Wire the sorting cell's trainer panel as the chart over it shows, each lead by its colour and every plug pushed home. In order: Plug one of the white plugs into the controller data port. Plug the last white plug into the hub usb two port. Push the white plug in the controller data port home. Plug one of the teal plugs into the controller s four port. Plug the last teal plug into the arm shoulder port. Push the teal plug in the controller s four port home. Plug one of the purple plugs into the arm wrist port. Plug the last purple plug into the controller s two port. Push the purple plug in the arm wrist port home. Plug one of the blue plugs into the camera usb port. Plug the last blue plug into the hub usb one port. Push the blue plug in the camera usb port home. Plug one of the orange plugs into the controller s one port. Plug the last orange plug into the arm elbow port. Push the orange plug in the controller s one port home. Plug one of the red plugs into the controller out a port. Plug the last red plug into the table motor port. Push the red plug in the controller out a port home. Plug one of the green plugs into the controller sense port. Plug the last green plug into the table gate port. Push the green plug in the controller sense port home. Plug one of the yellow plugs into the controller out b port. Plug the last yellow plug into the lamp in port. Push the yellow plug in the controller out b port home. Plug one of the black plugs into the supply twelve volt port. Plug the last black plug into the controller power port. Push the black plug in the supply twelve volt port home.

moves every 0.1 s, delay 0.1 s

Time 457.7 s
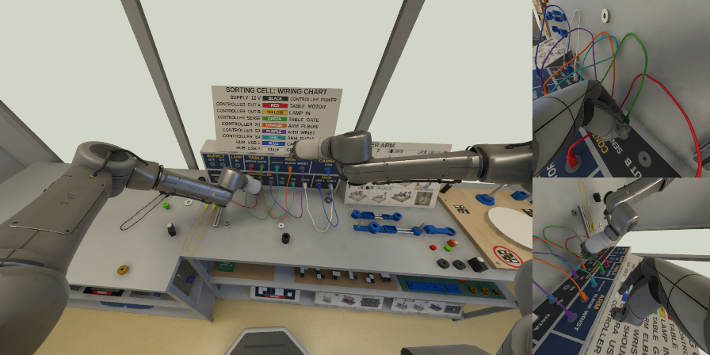C544 R530603387502564576400498505016t515528634i516574636m507547580r489543571e626547304 L477658399478562575410457510000t517461635i517439636m507451567r489453560e404567325

Lt502482494
L500499502499499500500t502482494
L500499506t502481494
R499499499 L500499507499500499500t502481494
L499499506t502481494
L499498505t502481494
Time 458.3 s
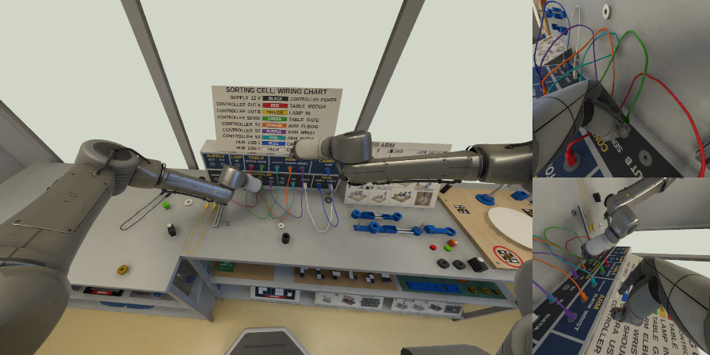C544 R530603387503564576400498505016t515528634i516574636m507547580r489543571e626547304 L477658401478563574410457510000t517461635i517439636m507451567r489453560e406566326

L499498504t502481493i503518493
L498499506t503478491i504522491
L498500507t503474489i505525489
Lt503471488i505528487
Lt504468486i506531485
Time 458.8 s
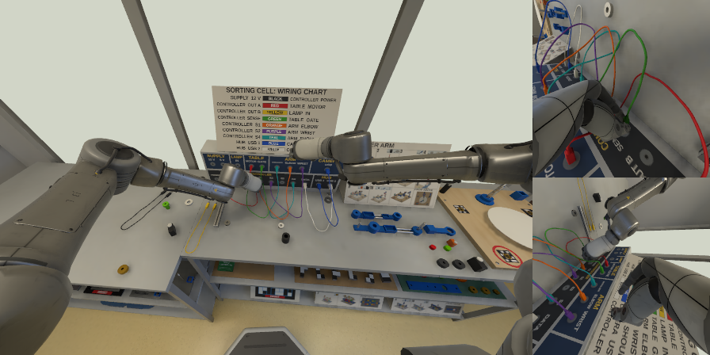C544 R530603388503564577400498505016t515528634i516574636m507547580r489543571e626547306 L477658403479564574410458510000t517460634i517439636m507451567r489453560e407566327

Lt504465484i507534483
Lt504465484i506534482
L497499506t504465484
L497499504t504465484
L498499502t504465484e504497502
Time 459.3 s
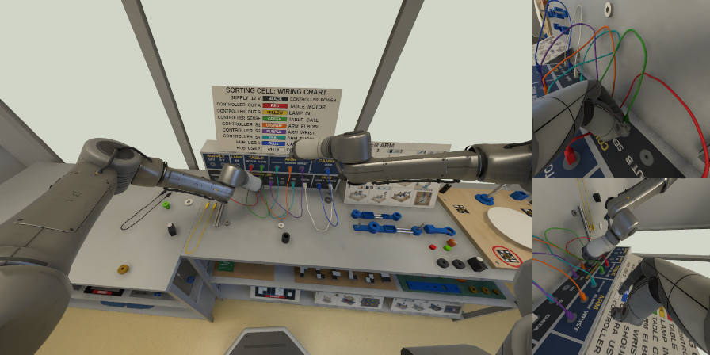C544 R530603388503564577400498505016t515528634i516574636m507547580r489543571e626547306 L477658403479564574410458510000t517459634i518439636m507451567r489453560e407566327

L498500499t504466483e502498501
L499499496t504466483
L499500495501501500500t504465483
L499500496502503500500t503470487i505531485
L499500500t502478492i503523491
